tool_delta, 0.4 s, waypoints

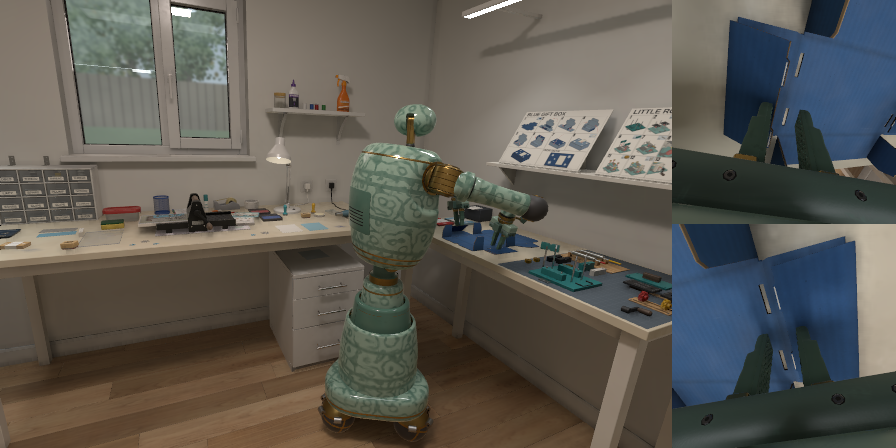R 744 480 1542, -8 97 22, 37 24 -90, 25. L 648 441 1767, 11 95 -28, 37 -30 -88, 25. Base. Camera 501, 1 26 97, 100 -4 0

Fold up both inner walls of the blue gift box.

R499498506502499500499 L500503546506500500500 B500501500
